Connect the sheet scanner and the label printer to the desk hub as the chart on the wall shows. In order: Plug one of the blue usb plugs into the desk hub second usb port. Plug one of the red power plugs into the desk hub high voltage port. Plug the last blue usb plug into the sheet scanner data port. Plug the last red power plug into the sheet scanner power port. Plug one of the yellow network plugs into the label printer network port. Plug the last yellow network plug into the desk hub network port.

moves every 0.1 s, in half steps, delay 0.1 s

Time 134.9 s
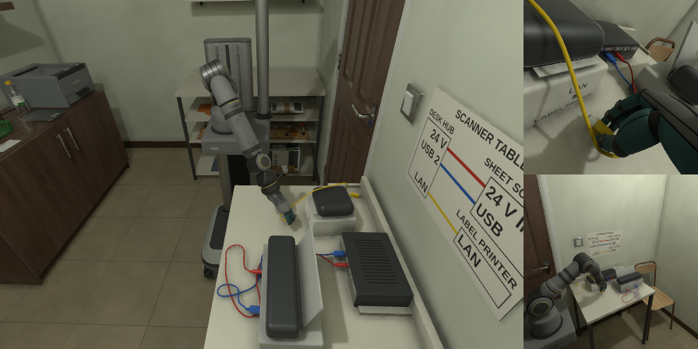C537 R517671418524595519536509407010t513529604i520552605m505551606e463565475

R440474601525498508500
R440480614527506509500
R441488620527514509500e512442561
R435498617527522507500e509452556
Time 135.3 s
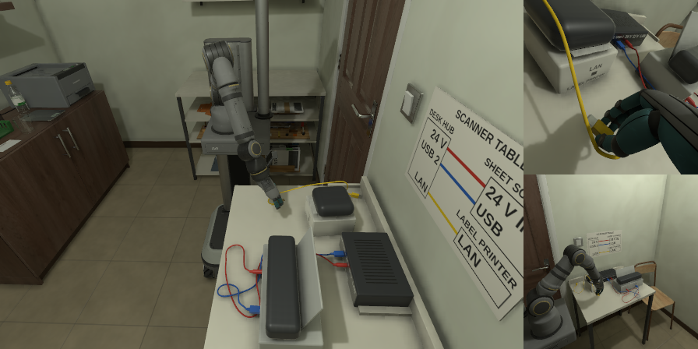C537 R507667436519593532536524410010t513529604i520552605m505551606e464553485

R428508601525528506500e495466542
R415518548518526503500e473488514
R411524487508522501500e462512483
R427524427496512497500
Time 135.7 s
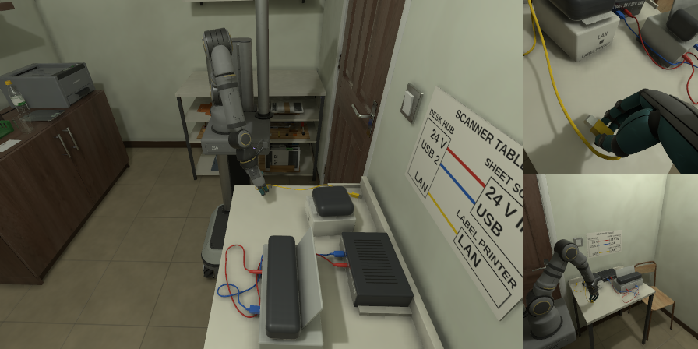C537 R494668451522589540521536409010t513529604i520552605m505551606e461550489

R457518393489506496500
R495512377481500495500
R525508378477500494500
R559506390472502495500
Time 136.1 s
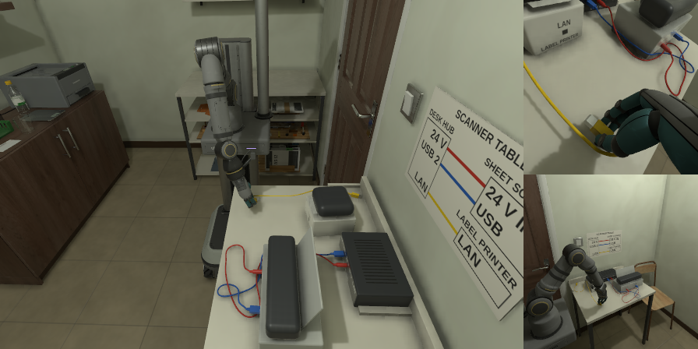C537 R488672433526591534519529406010t513529604i520552605m505551606e457557481

R586506409472504495500
R608506435474506498500
R615504457476508498500
R610500476480508499500
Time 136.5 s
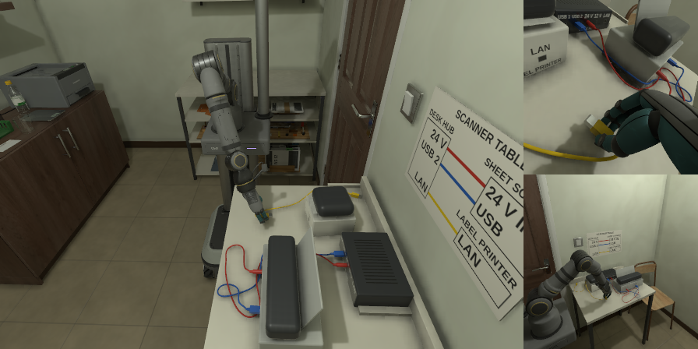C537 R503674418528594519517515403010t513529604i520552605m505551606e455567474

R596496486486508498500e498546473
R574496494492504499500e515530482
R553498497496502499500e520518489
R529498499e515510494
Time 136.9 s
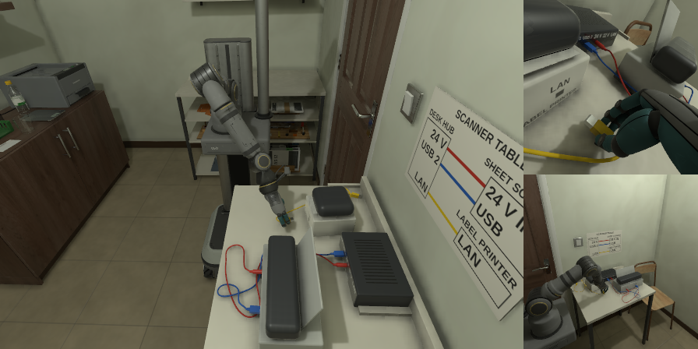C537 R518674415529595511513507401010t513529604i520552605m505551606e456573470

Re506504499
hold
hold
hold
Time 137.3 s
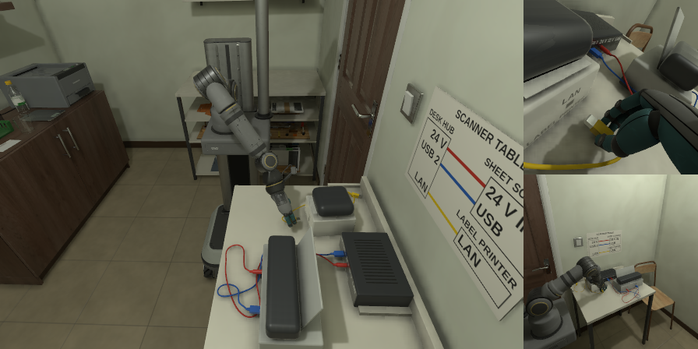C537 R521674415529595510513507401010t513529604i520552605m505551606e457573470

R516496501494504509500
R532494503491508517500
R542492505491508519500
R536494504494506513500
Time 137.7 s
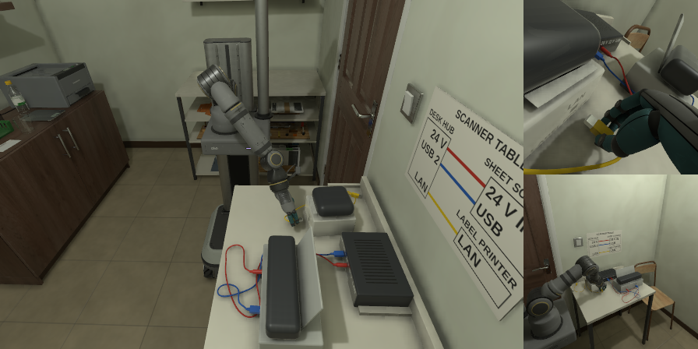C537 R525673415522597506510504401010t513529604i520552605m505551606e463573470

R520496501497502508500
hold
hold
hold
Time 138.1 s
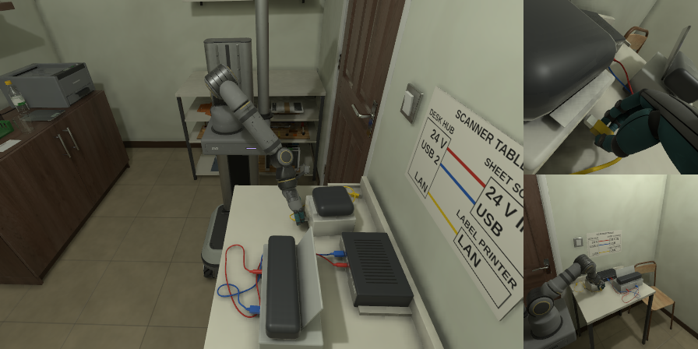C537 R528673415519598504509503400010t513529604i520552605m505551606e466573470

hold
hold
hold
R502500500502502500500
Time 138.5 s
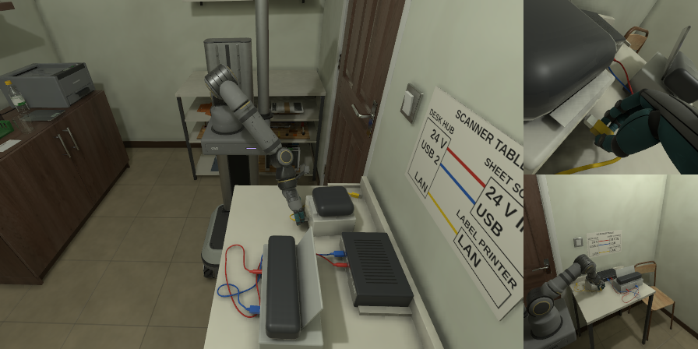C537 R528673415519598504509503400010t513529604i520552605m505551606e466573470

R506500501
R508500501
R508498501
R506498501
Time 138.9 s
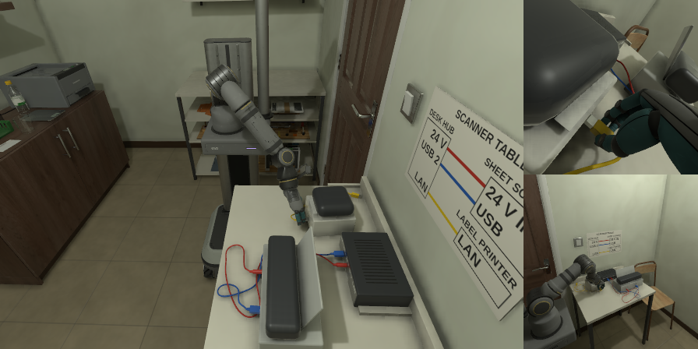C537 R529673415518598505508504400010t513529604i520552605m505551606e467573470

R506498501
hold
hold
hold
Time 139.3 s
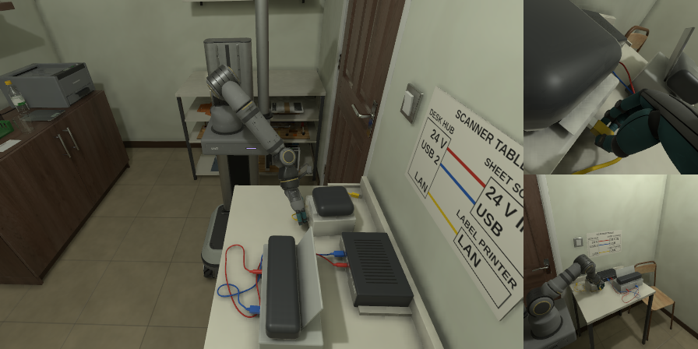C537 R530673415518598505508503400010t513529604i520552605m505551606e468574470

R506498501500500502500t503522491i498488496m499488495
R512498500t503524489i498487495m499487493
R516498501
R518498501t503525489
R514500502501500496500t504525489m500487494
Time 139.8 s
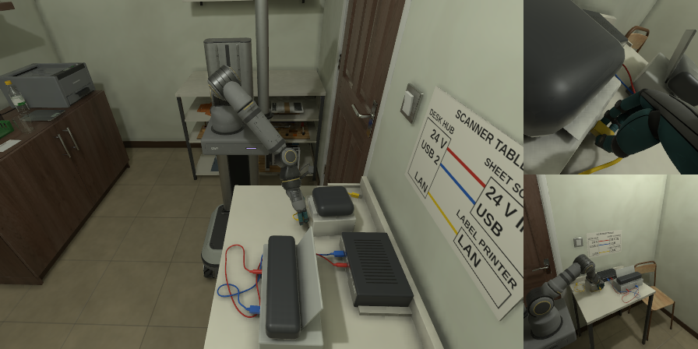C537 R531673415517598505507503400009t512529604i520551605m504551605e469574470

R511500504
R511498504500498500500
R513496504501496506500
R513498504500498502500
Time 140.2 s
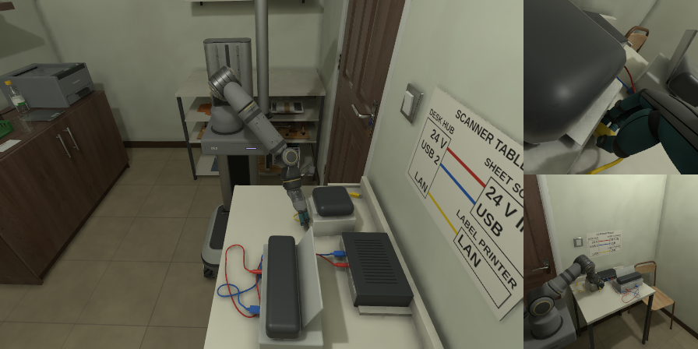C537 R532673415517598504507503400009t511529604i520551605m505551606e470574470

R511500504501502494500
R510500504501500496500t507525489
R510498504502498502500
hold
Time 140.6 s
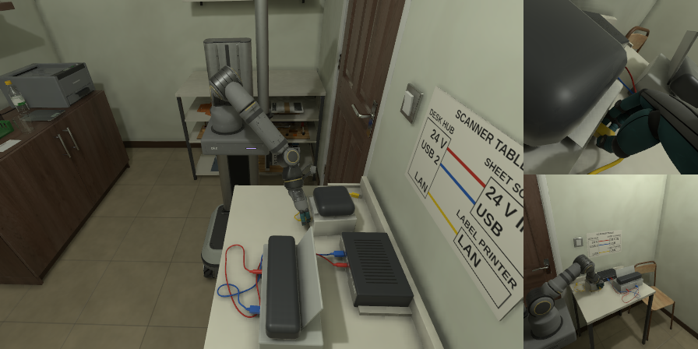C537 R533673415517598505507504400009t511529604i521551605m505551606e470575470

R508498503500500500500
R508500503501500496500
hold
hold
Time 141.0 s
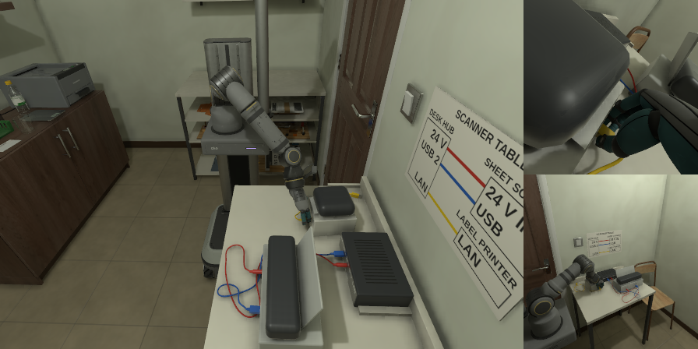C537 R533673415516599505507504400009t512529604i521551605m505551606e471575470

R506498503
hold
hold
R510500504498500498500t507525488
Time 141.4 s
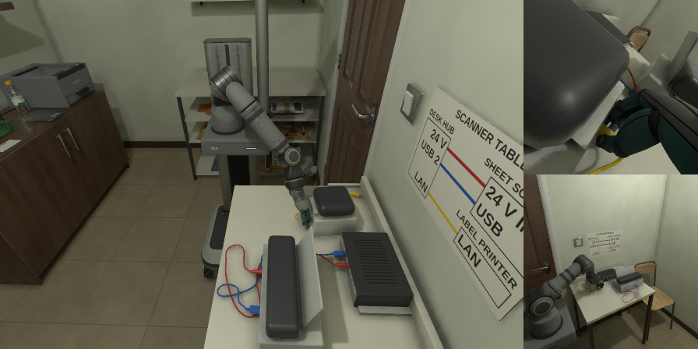C537 R533673415517598505507504400009t512529604i521551605m505551606e471575470

R511500504499500496500
R511498504500498498500
R510498502502496502500
R502498502
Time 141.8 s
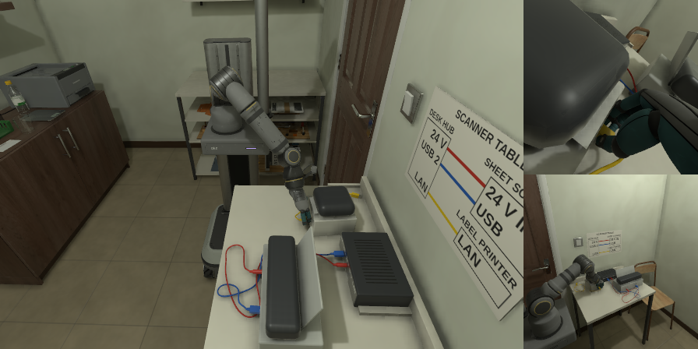C537 R533673415517598505507504400009t512529604i521551605m505551605e471575470

R493498503500500500500
R489498502
hold
hold
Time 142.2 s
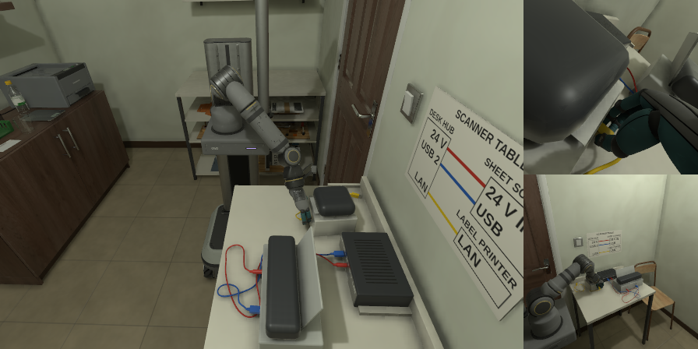C537 R533673415517598505508504400009t514529604i521551605m505551605e470574470

hold
R498498500t502513496i498493498m500493497
R500498500t499500500i500499500m500499500
Rt500499500i500501500m500501500
R500498502t500499500i500502500m500502500
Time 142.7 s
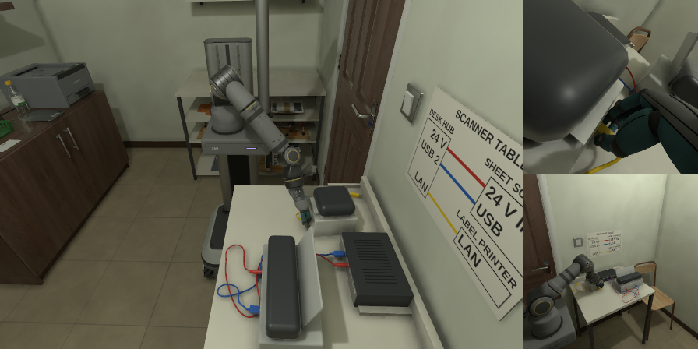C537 R533673415517598505508504400012t514527604i521552606m505551606e470574470

R497484504t501499499i500502499m500502499
R495468507498500498500t500501500i500500499m500500499
R486450522496504497500t500495500i500505500m500505500
R479442539494506497500t499494500i499506500m500506499
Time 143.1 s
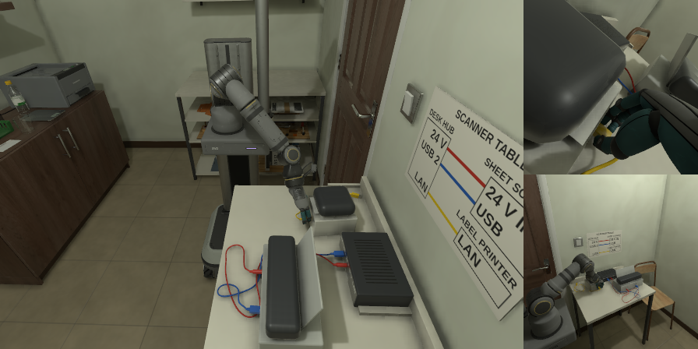C537 R533670416517598504508503400015t515527604i521554605m505554605e469570472

R474440567491512494500i499504500m500505500
R476444591489516494500t499497500m500502500
R489452610487518492500
R509462615490518490500
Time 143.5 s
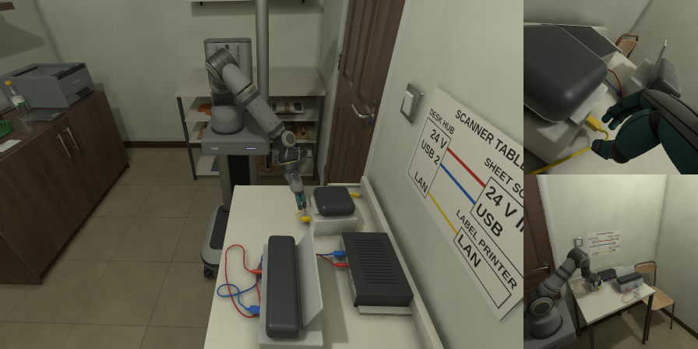C537 R529660428521598497500497400025t514521604i520559605m505559605e467558481

R541474606491518490500m500499500
R567486595493516491500
R591496574497514491500
R604506556499512492500
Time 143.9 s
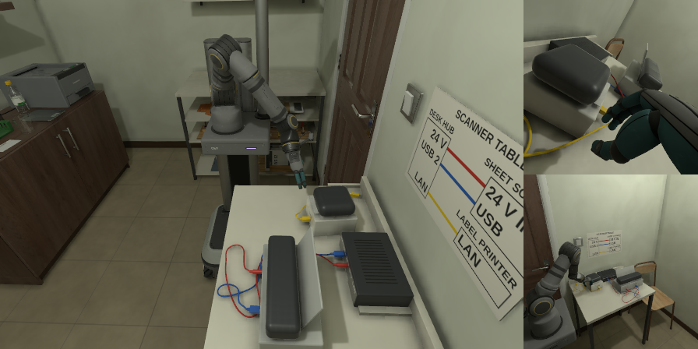C537 R537655446526596489489492401026t513521604i520559605m505558605e474556485

R614512536503510494500e573556478
R618518524505508495500e577566479
R618522512505506495500e576572484
R617524506505506495500
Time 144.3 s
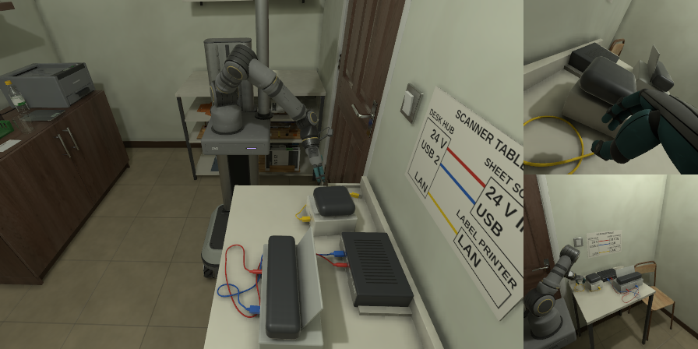C537 R557658452528595489483494402025t513521604i520559605m505558605e487566481

R616526499505506495500
R610528496505506495500
R594532494505504495500
R574534494503502494500
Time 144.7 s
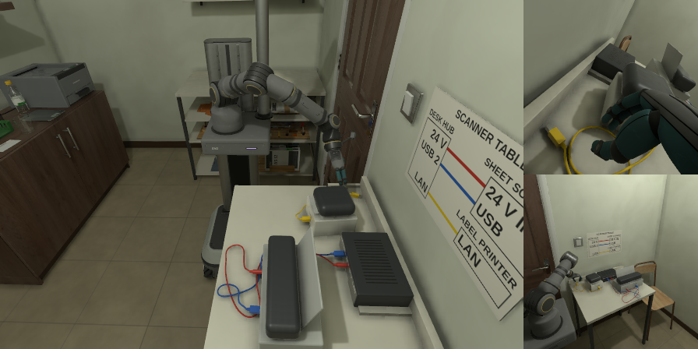C537 R577663453530595492479498402025t513521604i520559605m505558605e501580482

R548534494
R527530495501500496500
R513518496
R504508499
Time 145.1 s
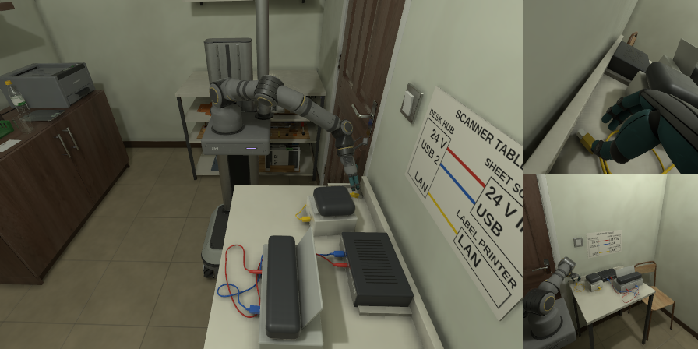C537 R586669452531595493478500402025t513521604i520559605m505558605e506588484

hold
hold
hold
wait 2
R498496498
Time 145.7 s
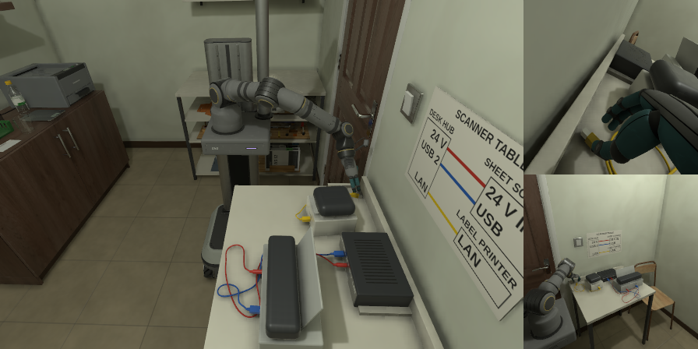C537 R586669452532594493478500402025t513521604i520559605m505558605e506588484

hold
hold
hold
R498522500
R498542500
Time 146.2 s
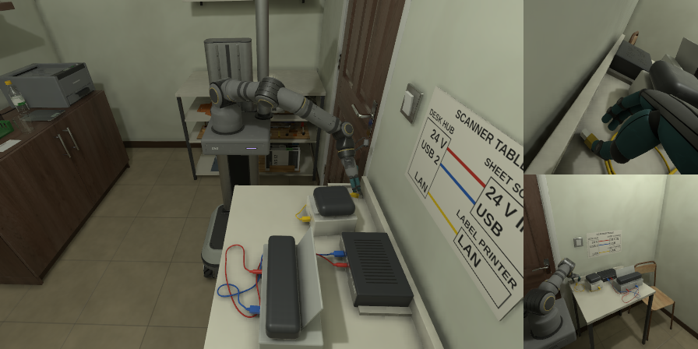C537 R587670452532594493478500402025t513521604i520559605m505558605e506588484

R498550500
R500538500
R500522500
R498512500
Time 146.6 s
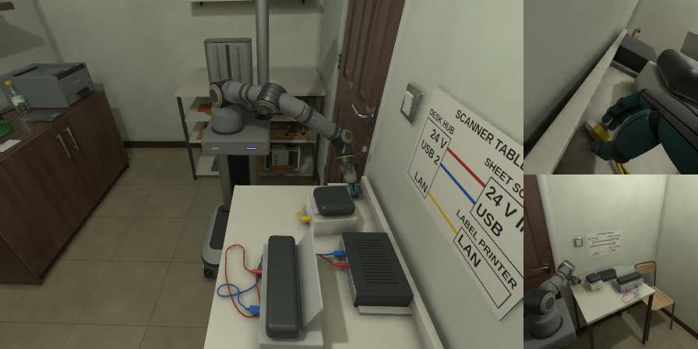C537 R587677452532594493478500402025t513521604i520559605m505558605e508593485

hold
hold
hold
Rt499502500i500498500m500497500
Rt499504500i500496500m500495500
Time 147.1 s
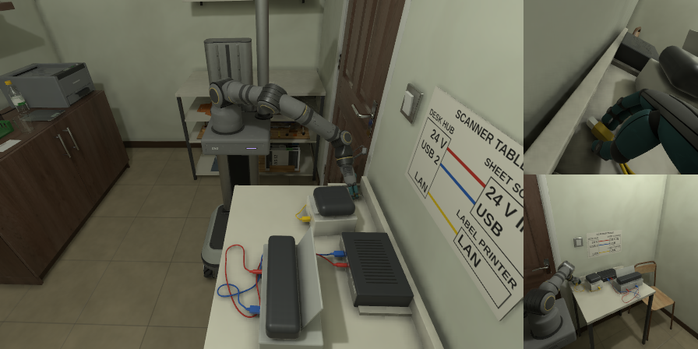C537 R587678452532594493478500402025t513521604i520559605m505558605e508594485

Rm500495500
Rt500504500i500496500m500495500
Rt500503500i500496500m500495500
Rt500503500i500496500m500495500
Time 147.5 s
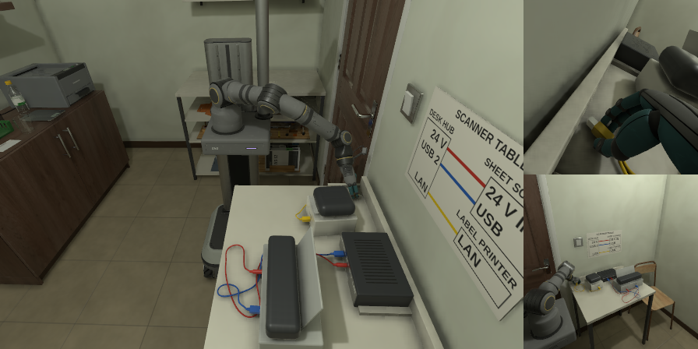C537 R587678452532594493478500402015t513525604i520554605m505551605e508594485

Rt500503500i500496500m500495500
Rt500502500i500496500m500495500
Rt500501500i499500500m500499499
Rt501508498i499497499m500496498
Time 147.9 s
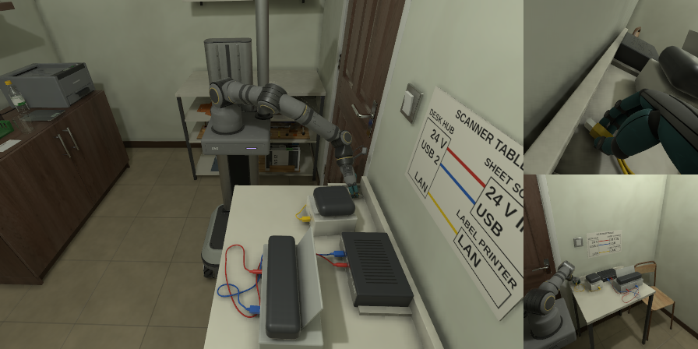C537 R587678452532594493478500402011t513526605i520551605m506548606e508594485

Rt502516495i499494498m499493496
Rt502521492i499491497m499491495
R498498500t502519493
R496492499t502519493i498491497m499489495
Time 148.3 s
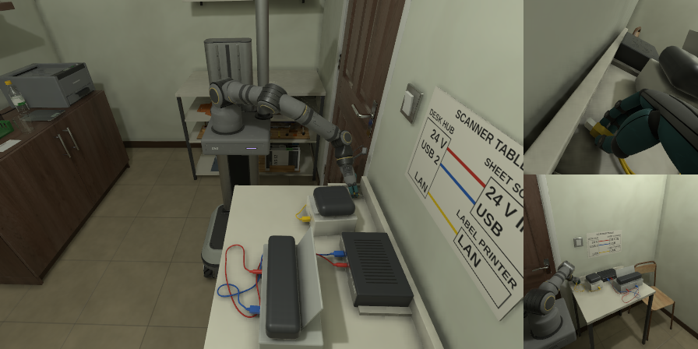C537 R587678452532594493478500402008t513528604i520550605m505548605e508594485

R492482501
R481468503
R472460507m500490495
R475468506
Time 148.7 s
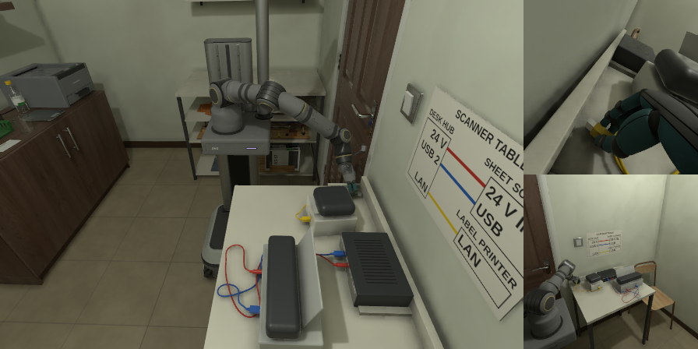C537 R584674452532594493478500402008t513528604i519550605m504547605e505589484

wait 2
R498498500
hold
R496496499t501519492
R482490501500498500500
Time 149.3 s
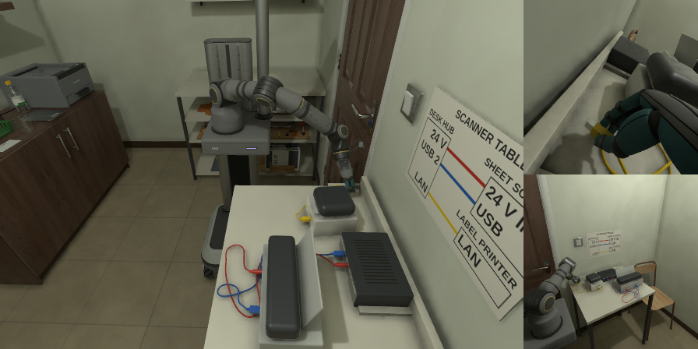C537 R582672453532594493478500402008t513528604i519550605m505547605e504586483

R463482504500496500500
R436474507500490500500
R418472506502482502500e433434476
R400476505502472502500e417426476
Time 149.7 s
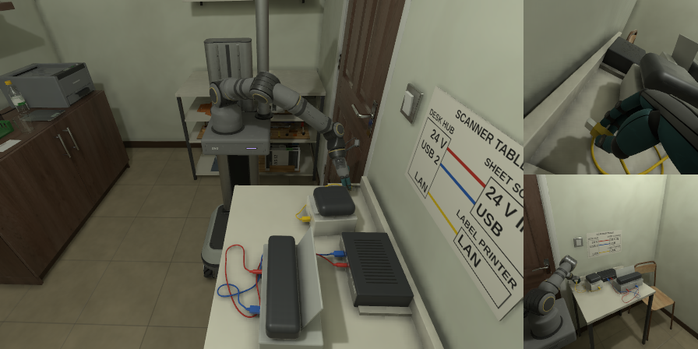C537 R576669454533594494482500402008t513528604i519550605m505547605e497578481

R392482504502462502500e408428482
R390488502502458502500e408432490
R395494498499456504500e411442497
R401498495500456502500e415454498
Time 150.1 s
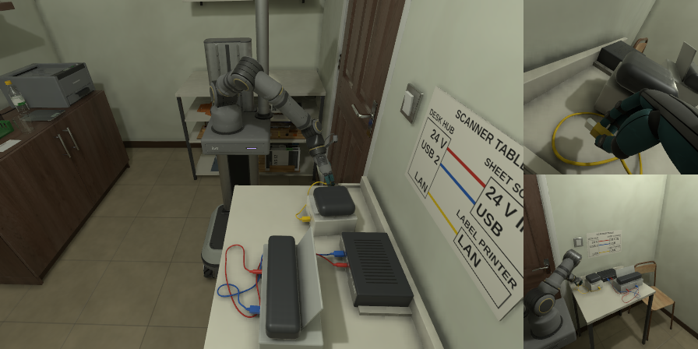C537 R557666455532595501504500400008t513528604i519550605m505547605e481566478

R406500492502456502500t500518493e415464500
R410502491502456502500
R413504489502456502500
R413506487500456500500
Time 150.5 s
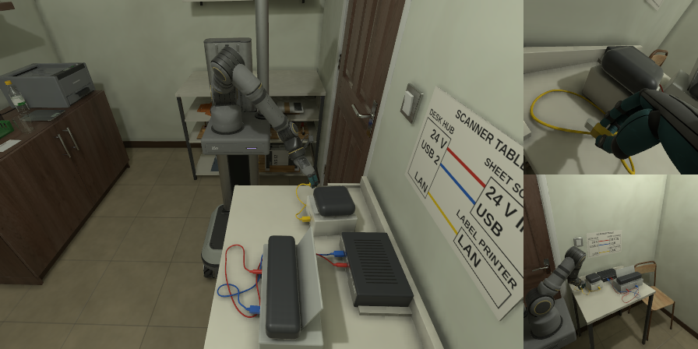C537 R541666454529595509530500405008t512528604i519550605m505548605e466561478

R413506485502456500500
R414508483502456500500
R418510482502454500500
R419514478502456498500
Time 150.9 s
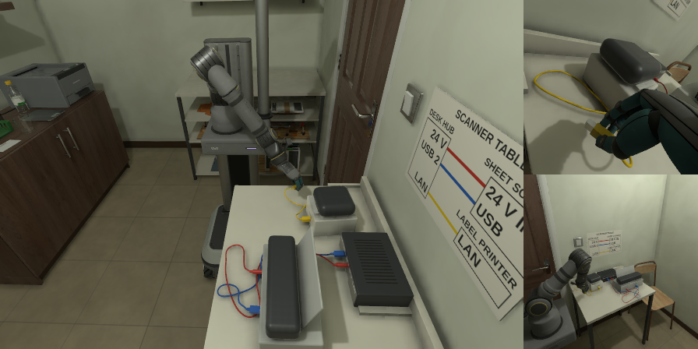C537 R526667452525595517555500416008t512529604i519550605m505548605e449562477

R419518474502456498500
R423524473502460498500
R429530474502462498500
R441534476502468498500
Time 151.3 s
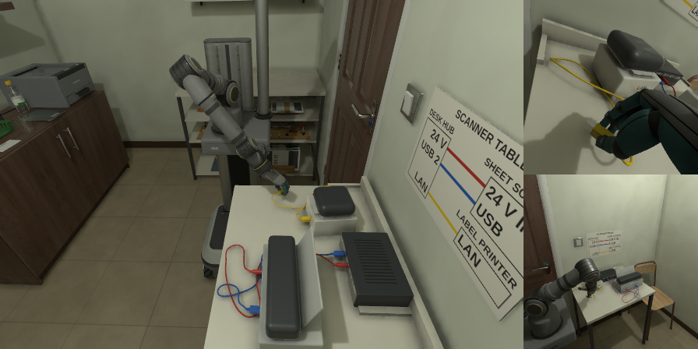C537 R512671448521595524575501433008t512529604i519550605m505548606e433571477

R453536478500474498500
R468530482500484498500
R482522487500492500500t501514496i499493498m500492496
R493512495500496500500t500505499i500498499m500497499
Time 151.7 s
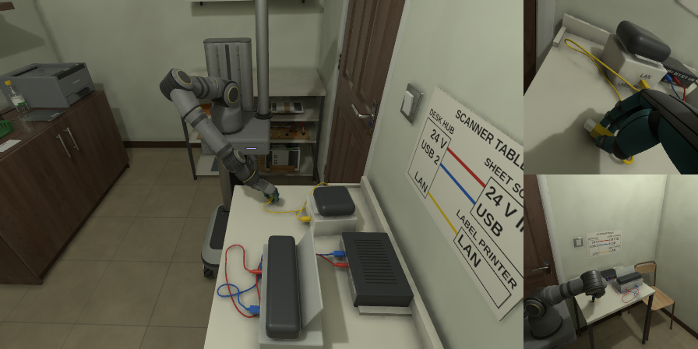C537 R505677444518595527584500445008t512529604i519550605m505548606e427579476

Rt500499500i500501500m500501500
Ri500502500
Rt500499499i500502500m500502499
Rt500498500i500503500m500502500
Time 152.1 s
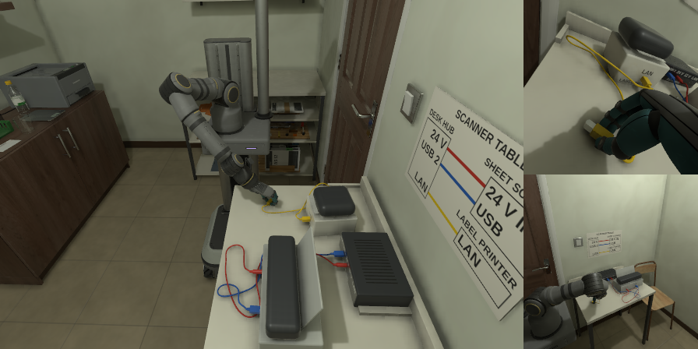C537 R504678444517595527584500446012t511526604i519551605m505550606e427580476

Rt500495500i500505500m500507500
Rt501495500m500507500
Rt501498500m500505499
hold
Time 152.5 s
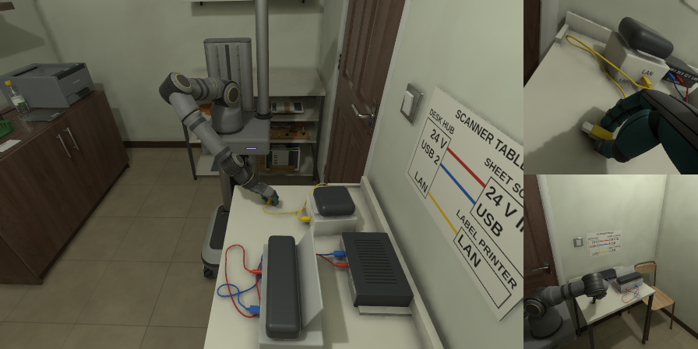C537 R504678444517595527584500446022t512522604i519556605m505556606e427580476

R498496498
R498484498
R498472500498500500500t501502500i501498500m500498500
R497470504489502494500i500499500m500500501
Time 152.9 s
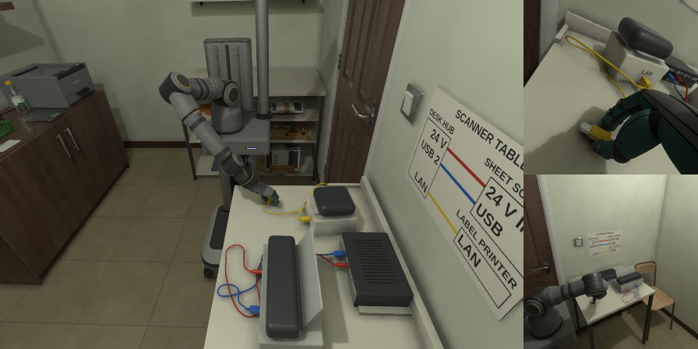C537 R504676443517595527584500446022t512522604i519556605m505557605e427578477

R493476507479502490500t501508498i500497499m500497499
R490482509472504487500t500502500i500498500m500497500
R490484509468504486500t500505499i500497499m500497499
R492484509468504484500t500497502i500500501m500500501
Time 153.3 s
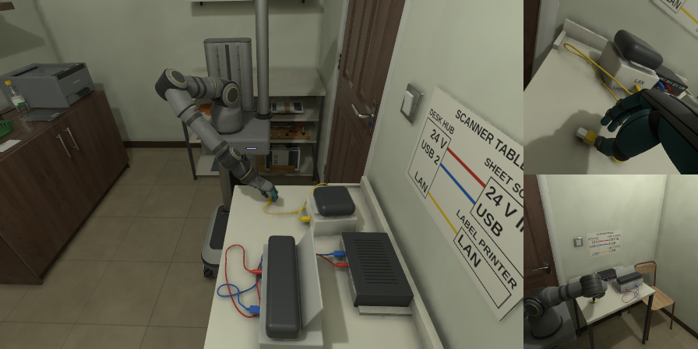C537 R503672444523596515583489445014t513527603i520554605m505554605e419579482

R490484509468504484500t500501500i500499500m500499500
R490486509468502484500t501509497i499496499m500495498
R493486507468504484500t500499500i501500500m500499500
R495490505477502490500i500501501
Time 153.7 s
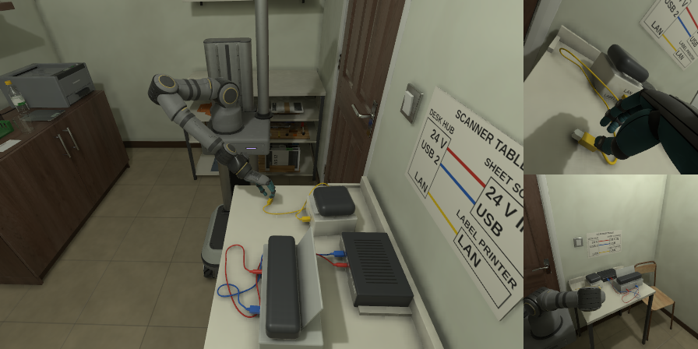C537 R502670445531595495580471448008t513531603i519551604m505551604e408588490

R498494502
Ri500501500
hold
hold
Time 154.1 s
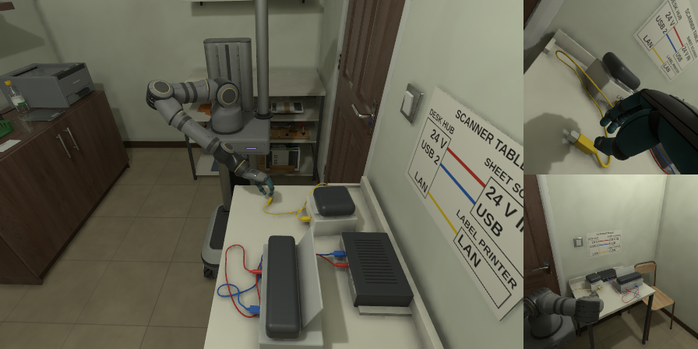C537 R502669445534593488579465450015t513526604i520553605m505553605e406590492

hold
hold
R500500500
R500502500
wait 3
R498498500502506500500
